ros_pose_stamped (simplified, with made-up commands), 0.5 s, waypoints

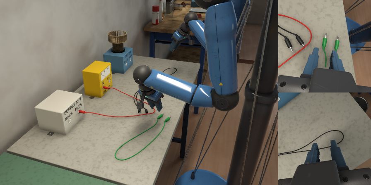R 418 -390 175, 48 -15 -87, -30 -95 0, 28. L 290 129 83, -8 -45 -89, -98 19 0, 28. Base. Camera -124 1058 733, 41 -77 -49, -88 -47 -1
right_pose: {position: {x: 0.4182, y: -0.3898, z: 0.1747}, orientation: {x: 0.955, y: -0.147, z: 0.256, w: 0.038}}
right_gripper: {position: 0.0283}
left_pose: {position: {x: 0.2904, y: 0.1289, z: 0.0832}, orientation: {x: 0.617, y: -0.751, z: 0.150, w: 0.179}}
left_gripper: {position: 0.0284}
base: {forward: 0.0000, left: 0.0000, turn_left: 0.000}

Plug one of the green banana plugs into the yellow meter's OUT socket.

right_pose: {position: {x: 0.4186, y: -0.3898, z: 0.1745}, orientation: {x: 0.955, y: -0.147, z: 0.256, w: 0.038}}
left_pose: {position: {x: 0.2870, y: 0.1078, z: 0.0419}, orientation: {x: 0.617, y: -0.752, z: 0.149, w: 0.179}}
left_gripper: {position: 0.0213}
base: {forward: -0.0001, left: 0.0006, turn_left: 0.001}
